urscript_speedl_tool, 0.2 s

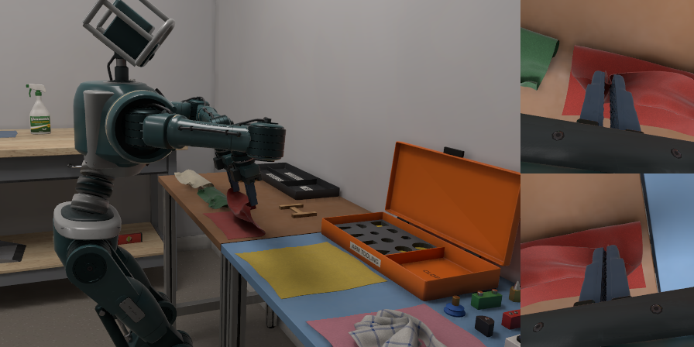R -8 428 1485, 22 97 10, 38 1 -93, 2. L -69 427 1637, 24 97 9, 38 0 -93, 8. Base. Camera 526, 1 23 97, 100 -3 0

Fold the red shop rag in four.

speedl(in_tool([-0.118, 0.003, 0.027, 0.01, 0.33, 0.00]), a=5) # right
rq_move(255) # right
speedl(in_tool([-0.113, 0.002, 0.027, 0.00, 0.34, 0.00]), a=5) # left
rq_move(245) # left
set_base([0.000, 0.000, 0.00])
